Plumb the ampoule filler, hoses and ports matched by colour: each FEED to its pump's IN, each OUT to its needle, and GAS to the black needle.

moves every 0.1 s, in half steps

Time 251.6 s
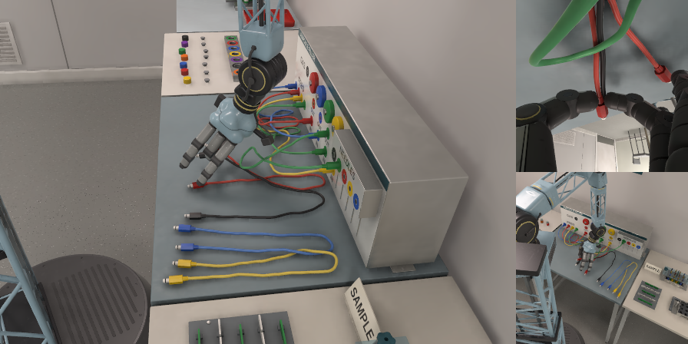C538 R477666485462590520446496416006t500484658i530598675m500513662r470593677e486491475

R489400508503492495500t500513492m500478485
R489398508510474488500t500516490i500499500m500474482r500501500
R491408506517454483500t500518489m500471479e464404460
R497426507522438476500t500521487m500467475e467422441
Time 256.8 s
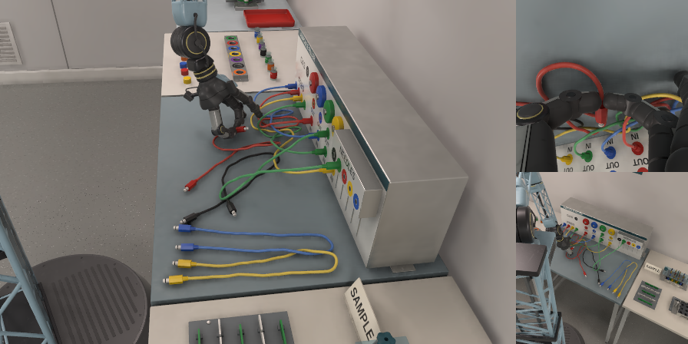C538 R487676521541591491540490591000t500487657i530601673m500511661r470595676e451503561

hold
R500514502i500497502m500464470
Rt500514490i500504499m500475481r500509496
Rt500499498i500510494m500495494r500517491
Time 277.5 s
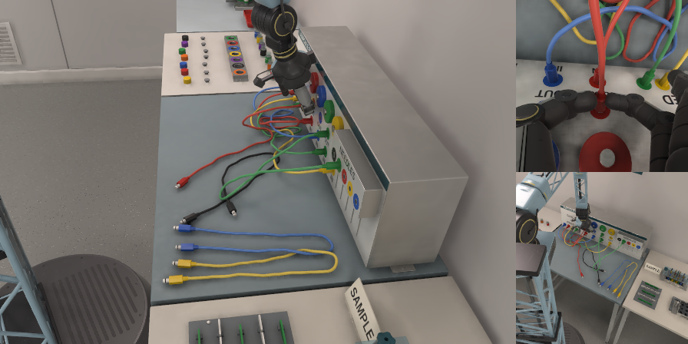C538 R535654523535591519475489596009t500481658i530595676m500514661r470625656e480480499

R498500500m500501500
R487502498t500500499
R479502496t500499499m500501499
R478504500501498496500t500498499m500502499
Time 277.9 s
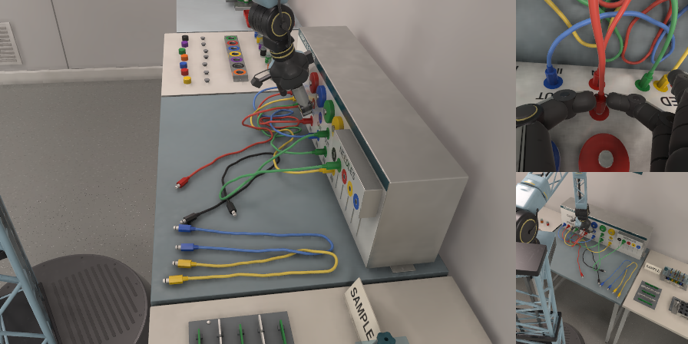C538 R532655523536591520475489596012t500480658i530595676m500515661r470626655e480479500

R485506505502496491500t500498500i500504498
R493506505502496491500t500500501i500516491m500502500r500499501
Rt500501501i500517491
Ri500516490
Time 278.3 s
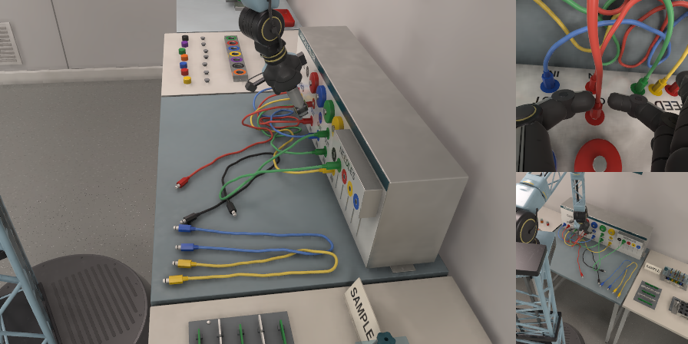C538 R530656524540589522472489595015t500479658i530607670m500517661r470625656e479481503

Ri500512492
Rt500502500i500513489m500498500
R500498498t500505500m500494500
R501498494t500505500
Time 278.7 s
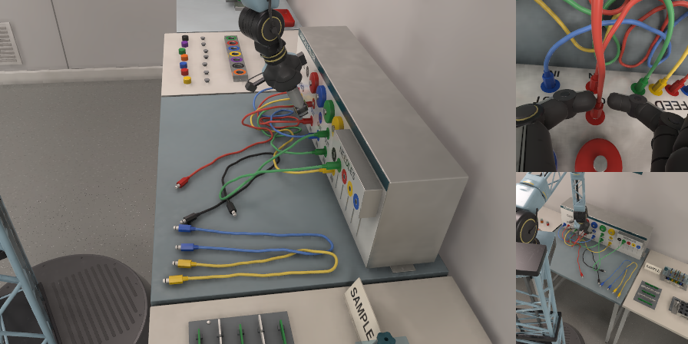C538 R530655524540589522473489596012t500481658i530622659m500516661r470625656e479481503

R501500496t500505500m500494500
R502500500t500504499m500494499
R503498504t500499499i500501500m500499499
R505496505t500502498i500500501m500495497r500498502
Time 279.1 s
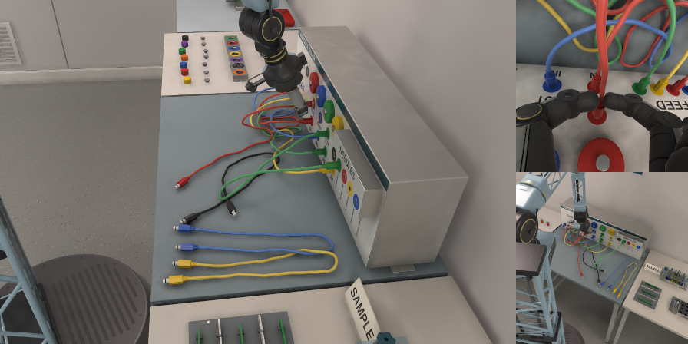C538 R530655523539589522473489596004t500484658i530625656m500511661r470625656e479480502

R509496504t500504498i500495504m500493496r500495504
R513496504t500505497i500493506m500491495r500493506
R520496507t500505498i500493506r500492506
R526496509i500492506r500492506
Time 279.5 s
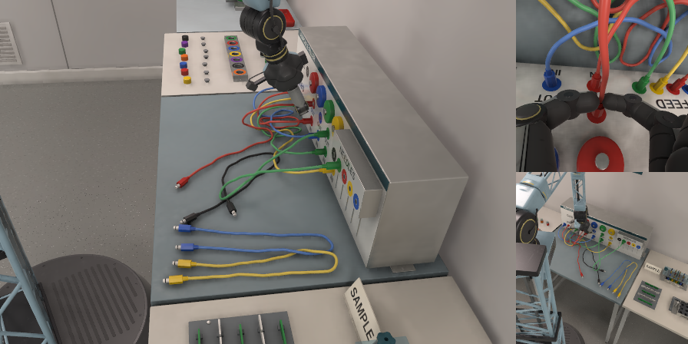C538 R531655523539590521473489596003t500484657i530619661m500510659r470619662e479480502

R534494510i500492506r500492506
R541492513i500492506r500492505
R537494511i500492505r500492505
Ri500492505r500492505
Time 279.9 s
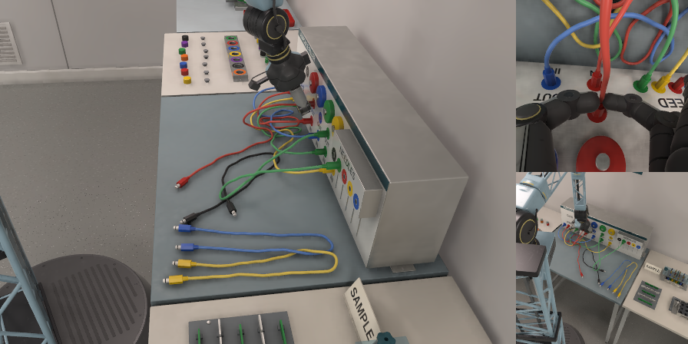C538 R532655524539590521474489596003t500485656i530610669m500511659r470609668e480481502

R524494508i500492505r500492504
R509496504i500492504r500492504
R502498502r500493504
R498500500
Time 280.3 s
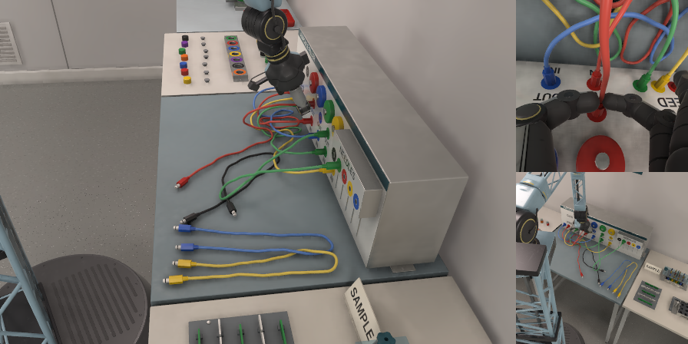C538 R532655524540589522473489596003t500485657i530600674m500511660r470600673e479481503

R498500500i500495502r500496503
hold
Rm500492496r500497501
hold
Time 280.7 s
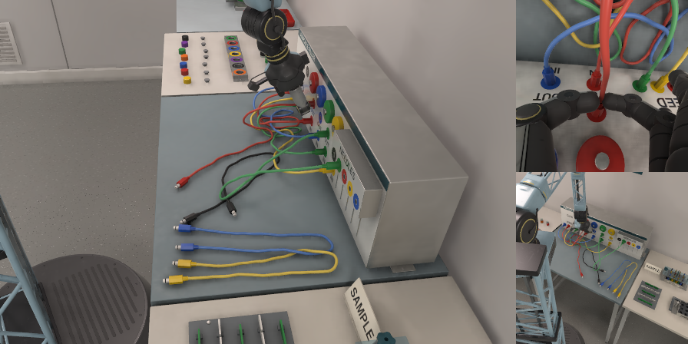C538 R532655524540589522473489596003t500485657i530595676m500510660r470596676e480481502

hold
hold
R498500500
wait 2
Rt500503498i500502499m500494496r500503499
Rt500498499i500513493m500501498r500513494
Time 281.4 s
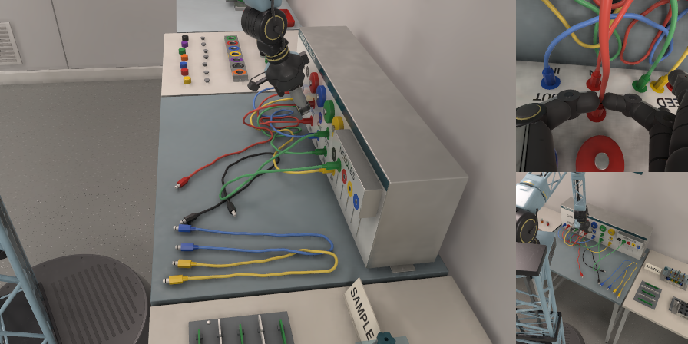C538 R532655524540589522473489596003t500485657i530595676m500510660r470595676e479480502

Rt500492501i500522487m500510500r500524485
Rt500490501i500521487m500513500r500521486
Rt500491501i500515489m500512501r500516489
Rt500495500i500511491m500506500r500509494
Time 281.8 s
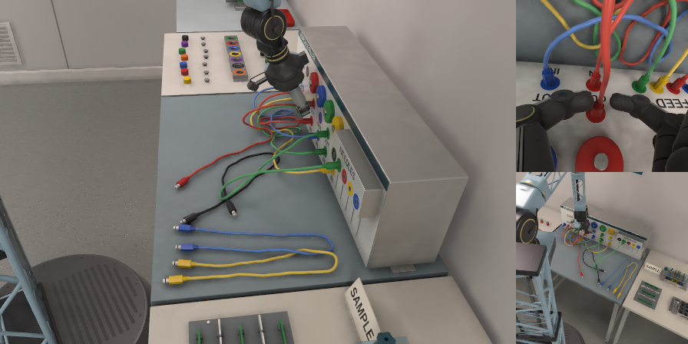C538 R532655524539589522473489596022t500476658i530618663m500521660r470619662e479481502

Rt500498500m500502500r500506495
hold
R495490497
R489474494r500505496
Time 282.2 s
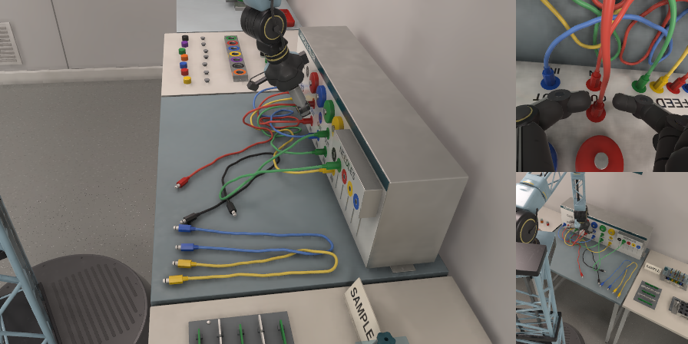C538 R531654524540589522473489596026t500474658i530624657m500523660r470621660e479480502

R475452488e487450484
R462426483r500504496e476424480
R446412473501512506500r500501499
R431408466503532516500
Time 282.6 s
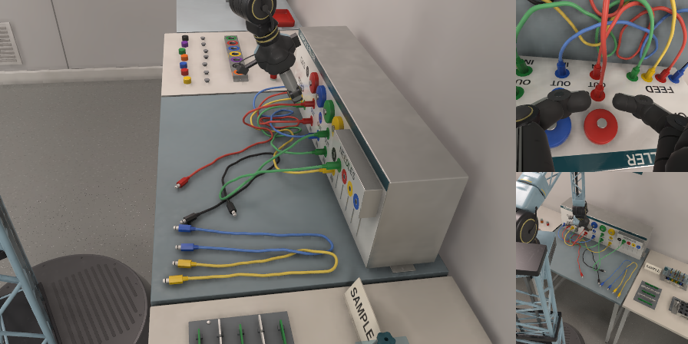C538 R523640520539590521476488596026t500474658i530624657m500523660r470625656e474464499

R422424454507552525500
R417454438506572531500
R420484430504584532500
R426502430500586531500
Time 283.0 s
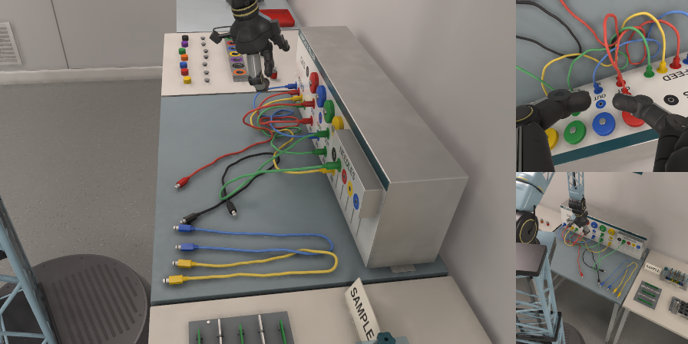C538 R505629507528596508528484595026t500474658i530625657m500523660r470625656e466449496

R431510434497588527500
R434514433492590522500
R435516433487590519500
R435516437484590513500
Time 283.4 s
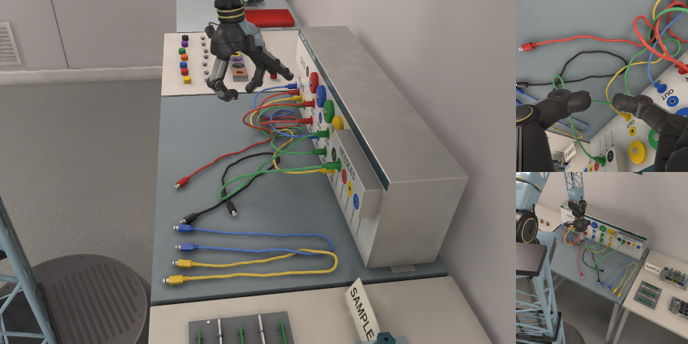C538 R490631491511599491582497556026t500474658i530625657m500523660r470625657e463449505

R435520437479590510500
R437530435477590506500
R442546442474582501500
R452560450473572499500
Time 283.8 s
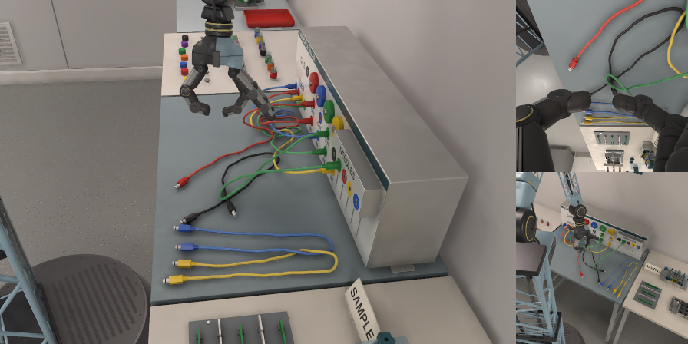C538 R476638477494596474600504494026t500474658i530625657m500523660r470625657e461461526

R460568459473564497500
R465582464477552496500e510622565
R470596469481540495500e525618526
R479586473487524496500e527594503
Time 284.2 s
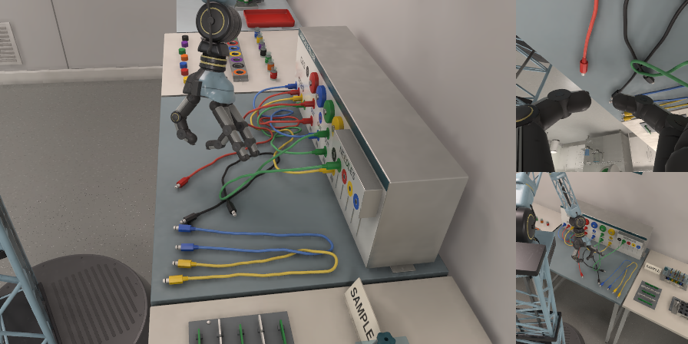C538 R468655469483591463589498454026t500474658i530625657m500523660r470625657e464487540

R485562485e521562492
R491532494e513528492
Re505508495
hold
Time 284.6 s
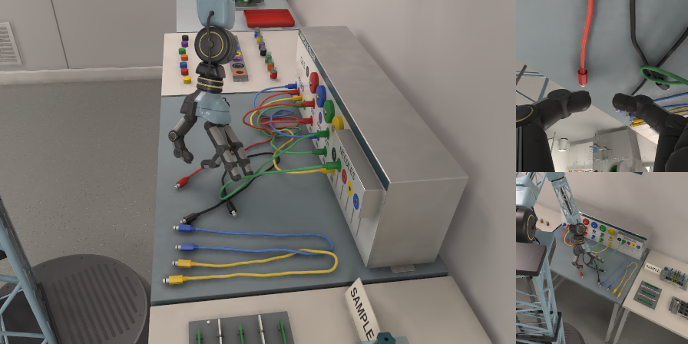C538 R466664466482590461587496451026t500474658i530625657m500523660r470625657e467496539

R500500500
R498500500
R492508501500502500500
R484520503500504500500
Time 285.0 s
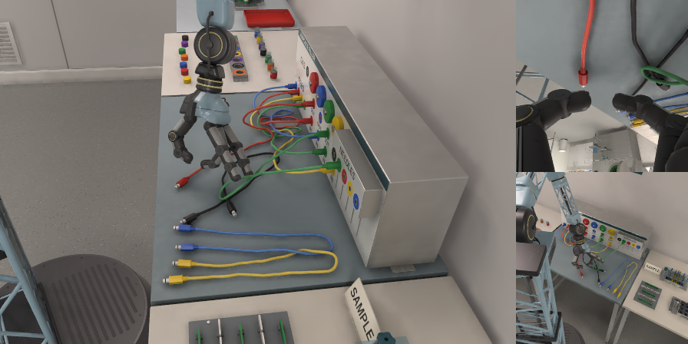C538 R465665467482590461587496450026t500474658i530625657m500523660r470625657e467496539

R476534504500506500500
R471542506502508500500
R471544506502506500500
R476540502500504500500
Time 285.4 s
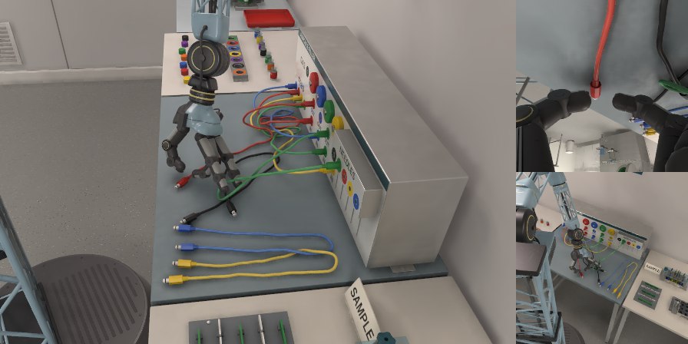C538 R459673468481591462584496446026t500474658i530625657m500523660r470625657e470503537

R484534501
R494524499
R500512498
R500506498i500498503
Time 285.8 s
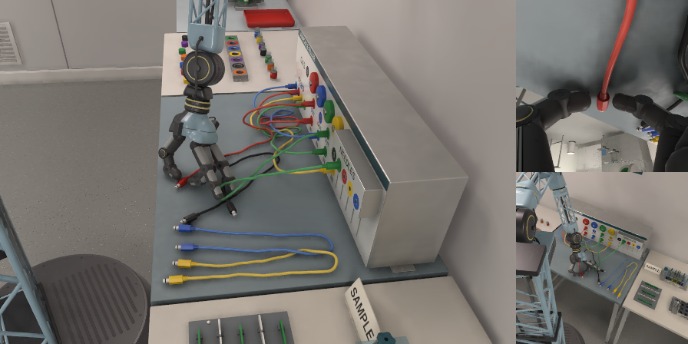C538 R457678468481591462584494446026t500474658i530627654m500523660r470625657e470508537

hold
Ri500496504
Rt500501500m500499500
R502502500t500504500i500497503m500496500
R504504497m500495500
